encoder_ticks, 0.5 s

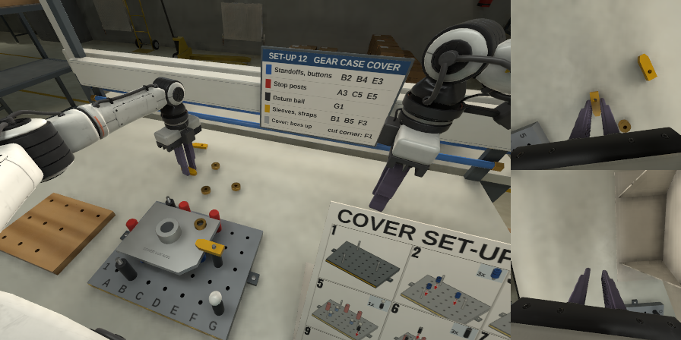R joints 106 22 -99 83 -75 89 -21, 502 -89 169, 0 0 -100, -99 16 0, 27. L joints 75 46 -76 54 79 -87 87, 573 432 14, 0 0 -100, 98 -18 0, 19. Torso joints 374. Base. Camera 148 31 500, 69 27 -67, 37 -93 0
3254,2297,924,2992,1193,3064,1811,27,2901,2568,1187,2662,2952,1062,3034,19,374,0,0,2048

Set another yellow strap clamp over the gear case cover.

3254,2297,924,2992,1193,3064,1811,27,2951,2647,1215,2828,2968,963,2990,0,374,0,0,2048
